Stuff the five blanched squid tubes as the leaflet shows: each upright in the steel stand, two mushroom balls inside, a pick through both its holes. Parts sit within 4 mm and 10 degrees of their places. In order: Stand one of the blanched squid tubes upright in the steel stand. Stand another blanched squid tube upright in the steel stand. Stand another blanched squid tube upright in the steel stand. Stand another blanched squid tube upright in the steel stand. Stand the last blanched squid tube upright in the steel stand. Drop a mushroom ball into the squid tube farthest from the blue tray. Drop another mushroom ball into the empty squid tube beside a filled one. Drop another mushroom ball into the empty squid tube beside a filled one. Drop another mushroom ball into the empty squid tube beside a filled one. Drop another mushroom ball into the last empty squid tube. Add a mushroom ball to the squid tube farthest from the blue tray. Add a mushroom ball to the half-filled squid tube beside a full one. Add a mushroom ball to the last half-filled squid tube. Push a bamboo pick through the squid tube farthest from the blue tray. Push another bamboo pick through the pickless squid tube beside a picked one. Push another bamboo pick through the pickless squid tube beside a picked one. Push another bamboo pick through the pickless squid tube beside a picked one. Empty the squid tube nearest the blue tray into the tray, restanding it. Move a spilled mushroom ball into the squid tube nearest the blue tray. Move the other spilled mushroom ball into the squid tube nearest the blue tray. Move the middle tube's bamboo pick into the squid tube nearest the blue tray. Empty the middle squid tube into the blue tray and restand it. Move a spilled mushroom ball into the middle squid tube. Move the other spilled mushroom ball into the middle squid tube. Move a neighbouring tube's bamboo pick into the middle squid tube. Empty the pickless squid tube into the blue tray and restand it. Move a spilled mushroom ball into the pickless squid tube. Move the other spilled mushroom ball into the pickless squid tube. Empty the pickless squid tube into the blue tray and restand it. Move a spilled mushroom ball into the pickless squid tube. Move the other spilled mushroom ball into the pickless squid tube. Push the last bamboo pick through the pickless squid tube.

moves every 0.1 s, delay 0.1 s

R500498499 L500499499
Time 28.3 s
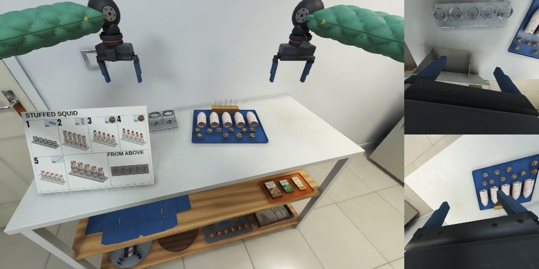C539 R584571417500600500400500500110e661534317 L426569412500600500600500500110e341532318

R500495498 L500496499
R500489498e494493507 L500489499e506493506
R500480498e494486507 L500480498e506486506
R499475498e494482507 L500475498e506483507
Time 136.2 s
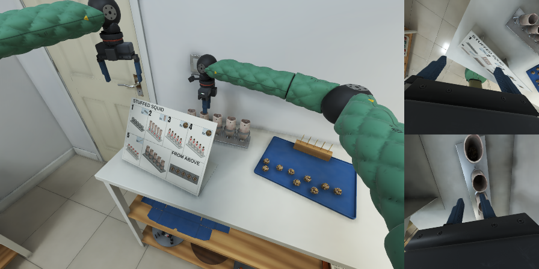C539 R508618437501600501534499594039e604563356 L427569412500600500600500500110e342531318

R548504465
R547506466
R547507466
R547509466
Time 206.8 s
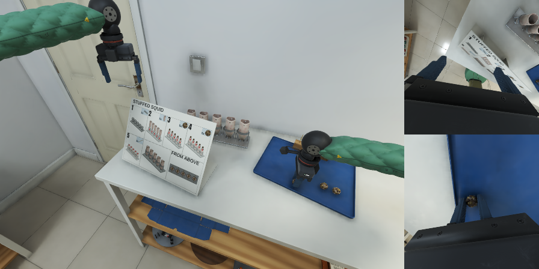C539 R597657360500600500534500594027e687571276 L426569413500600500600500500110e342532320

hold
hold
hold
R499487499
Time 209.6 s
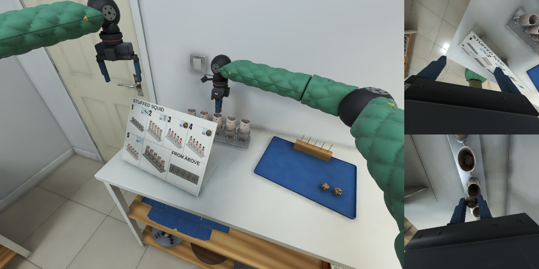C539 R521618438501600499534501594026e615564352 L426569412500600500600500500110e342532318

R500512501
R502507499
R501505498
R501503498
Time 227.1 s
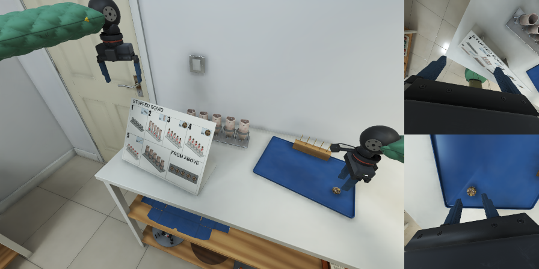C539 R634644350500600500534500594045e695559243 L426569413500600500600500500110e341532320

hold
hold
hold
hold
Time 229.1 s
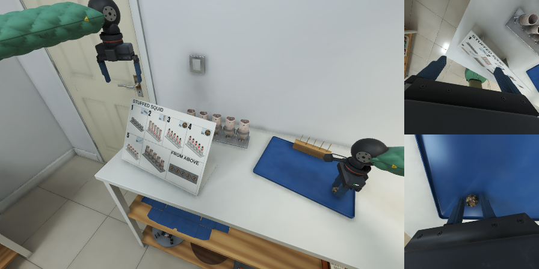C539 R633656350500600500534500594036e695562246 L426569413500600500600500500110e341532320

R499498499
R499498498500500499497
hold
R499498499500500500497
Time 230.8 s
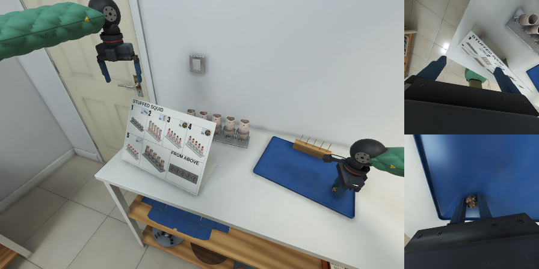C539 R633657350500600500534500594026e695562246 L426569413500600500600500500110e341532320

hold
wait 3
R499486499
R498472501
R490462509
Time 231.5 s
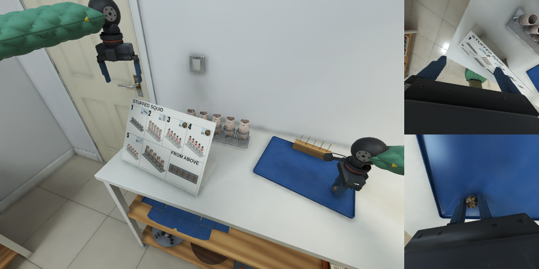C539 R633654350500600500534500594027e695562246 L426569413500600500600500500110e341532319

R479460518
R469467528e493504543
R463476535
R460482539
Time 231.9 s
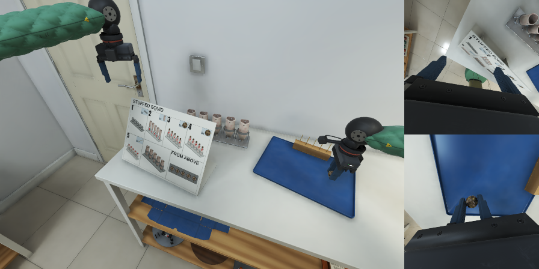C539 R624640359500600500534500594027e694562253 L426569413500600500600500500110e341532320

R459483538
R461483536
R461481536
R460482536e476503556
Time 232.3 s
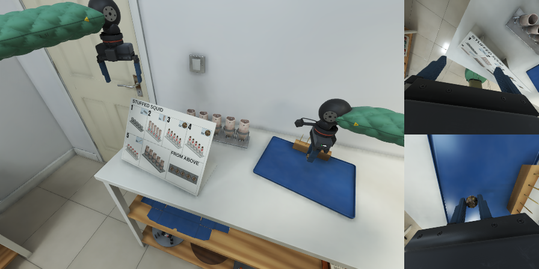C539 R610634373500600499534501594027e688564274 L426569413500600500600500500110e341532319

R459482538e473500557
R461483537
R460482538
R461482537
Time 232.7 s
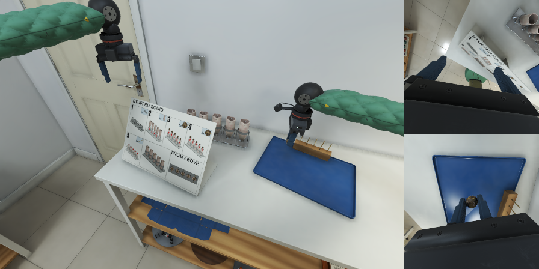C539 R593627390500600499534501594027e678565296 L426569412500600500600500500110e341532319

R460482537
R460483536
R461483536
R460482538
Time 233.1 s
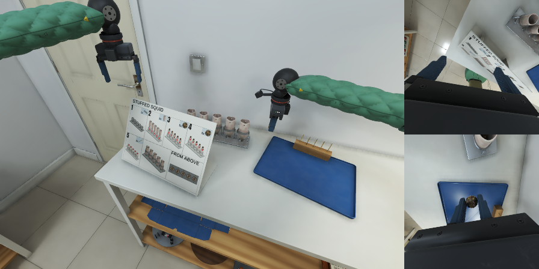C539 R575620407500600499534501594027e665564314 L426569412500600500600500500110e341532318

R460483538e455495545
R460489537
R464499534
R476513523
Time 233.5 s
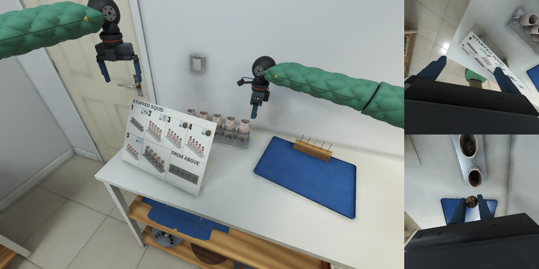C539 R560615422500600499534501594027e649562331 L426569412500600500600500500110e342532318

R489524511
R498522503
R501513499
R501507498
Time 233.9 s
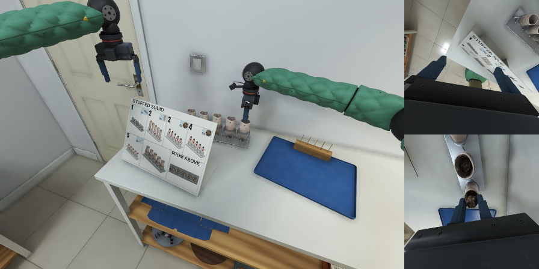C539 R553623428500600499534500594027e642566336 L426569412500600500600500500110e342532318

R501505499
R501503499
R501502499
hold
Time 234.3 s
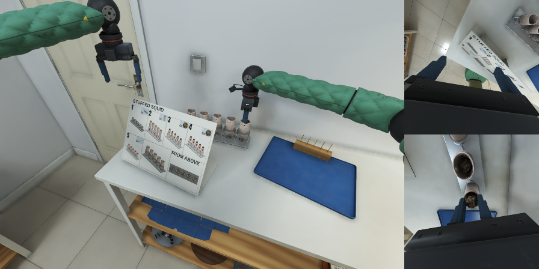C539 R553626428500600500534500594027e642567337 L426569412500600500600500500110e342532318

hold
hold
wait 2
R502499498
hold
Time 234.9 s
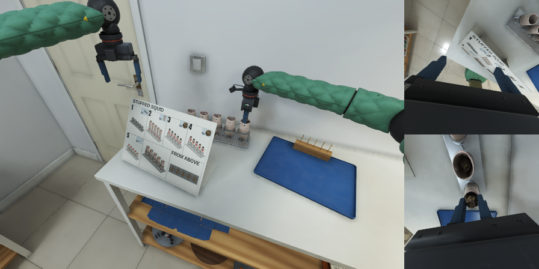C539 R553626428500600500534500594027e642567336 L426569412500600500600500500110e342532318

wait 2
R501498499
R502498499
hold
R501499499
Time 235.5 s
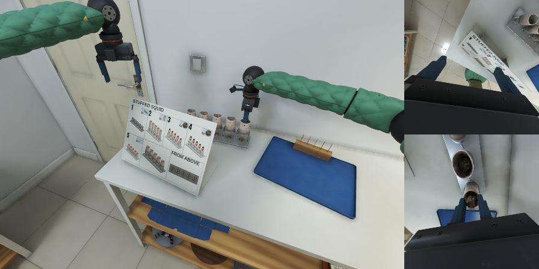C539 R554626428500600500534500594027e642567336 L426569412500600500600500500110e342532318

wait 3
R501498499500500500510
R501498499500500500509
hold
hold
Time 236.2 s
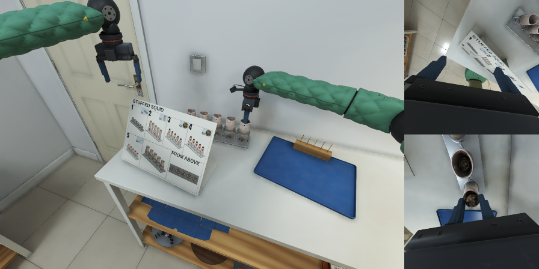C539 R554626428500600500534500594036e642567336 L426569412500600500600500500110e342532318

hold
hold
hold
hold
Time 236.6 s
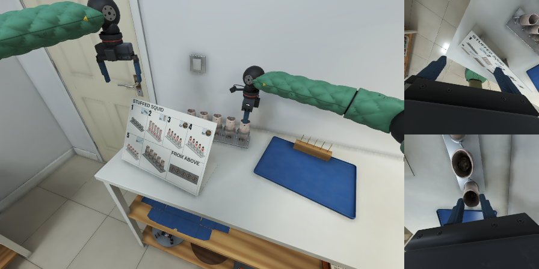C539 R554626428500600500534500594036e642567336 L426569412500600500600500500110e342532318

R503487497
R507476494
R522477485
R537488475
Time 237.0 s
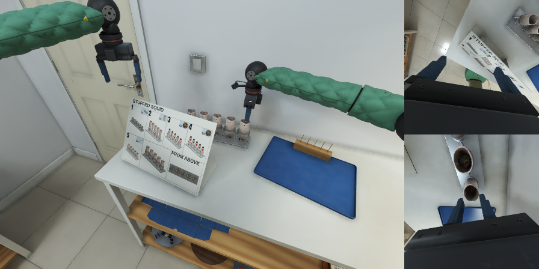C539 R556620427500600500534500594036e644565335 L426569412500600500600500500110e342532318

R545495472
R540498475e525499477
R528498484
R516496492
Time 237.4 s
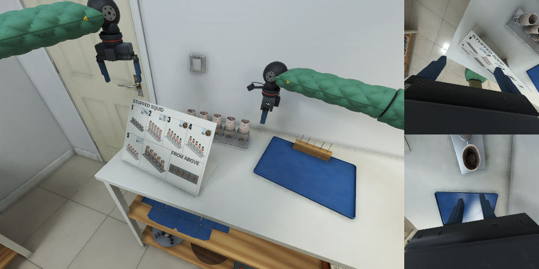C539 R572618417500600500534500594036e657564324 L426569412500600500600500500110e341532318

R505497497
R501498498
hold
hold
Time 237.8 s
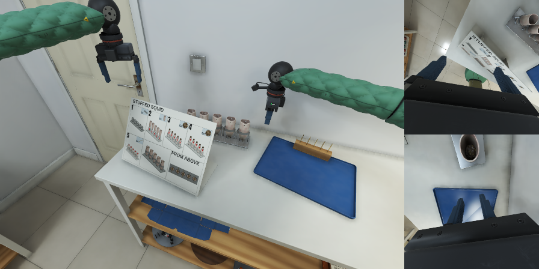C539 R575618416500600500534500594036e660563321 L426569412500600500600500500110e342532318

hold
R500498499
hold
R499498500
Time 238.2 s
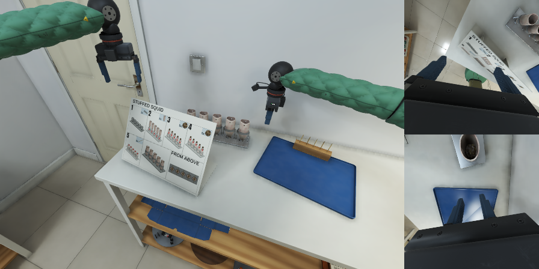C539 R575618416500600500534500594036e660563321 L426569412500600500600500500110e341532318

hold
hold
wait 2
R499499498500501501500
R496500498500502502500
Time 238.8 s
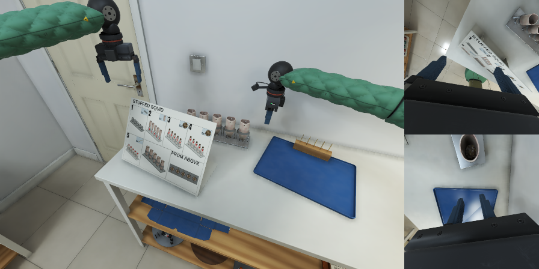C539 R575618416500600500534500594036e660563321 L426569412500600500600500500110e341532318

R494502498501504504500e496502504
R491503497501505506500e498501502
R490503496501507508500e499502501
R487504496501509510500e500503500
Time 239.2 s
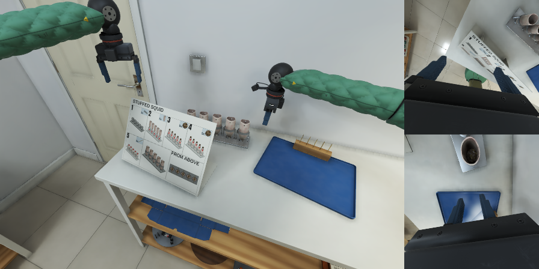C539 R573619415495600500538502592036e660563320 L426569412500600500600500500110e341532318

R485504496501511512500e500504500
R482504494500512514500e502505497
R480503494500514515500e503504496
R479501494499516517500e504502495
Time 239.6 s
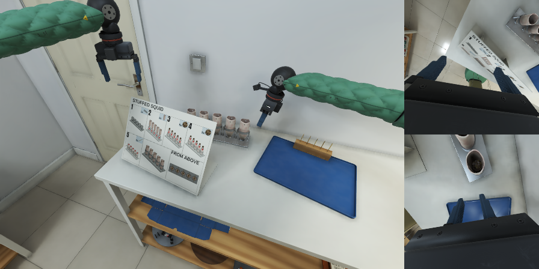C539 R566621414478598503551509586036e663563317 L426569412500600500600500500110e342532318

R479502494498518519500e504505495
R478498494496519520500e504504495
R477496494495521522500e506504492
R479493495494523523500e505504493
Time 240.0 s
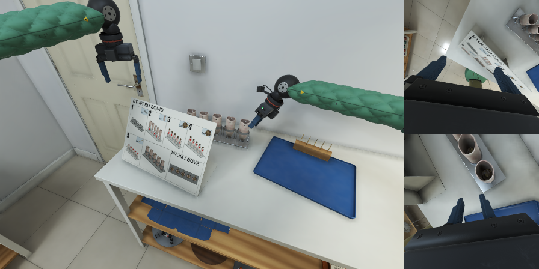C539 R558622412459591508565523572036e667563313 L426569412500600500600500500110e341532318

R481492496492524524500e506503492
R484490498490526525500e507507490
R487486500488527526500e506505491
R491485501487528527500e508504488
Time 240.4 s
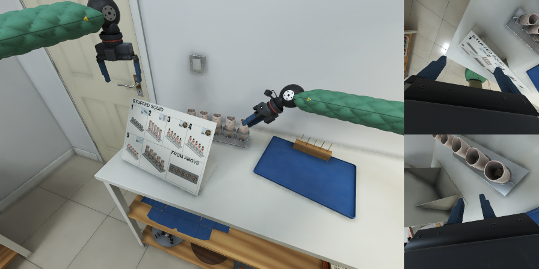C539 R550620411435574517572553544036e671563307 L426569412500600500600500500110e341532318

R497484503486528529500e508504488
R502484505485528529500e507504489
R508485507483529529500e507508488
R513485507483529529500e507505488
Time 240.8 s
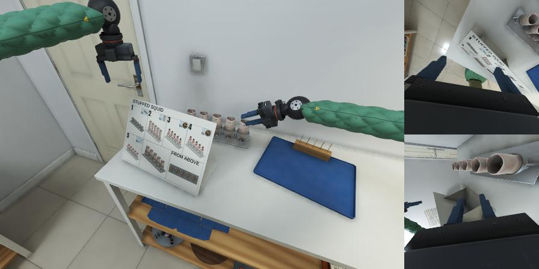C539 R547614412421550535554584503036e676563300 L426569412500600500600500500110e341532319

R520489508483530530500
R525491508484529530500
R530492507484528529500
R535497506484528529500e506505488
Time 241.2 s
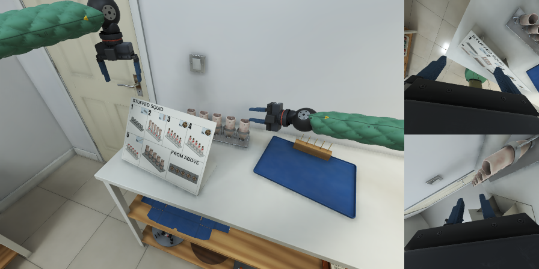C539 R555608417426525563500593463036e680563292 L426569412500600500600500500110e341532319

R538501504485528528500e505505489
R541504501486528528500e505504489
R543508498488527526500e505504489
R545510495489527525500e504504490
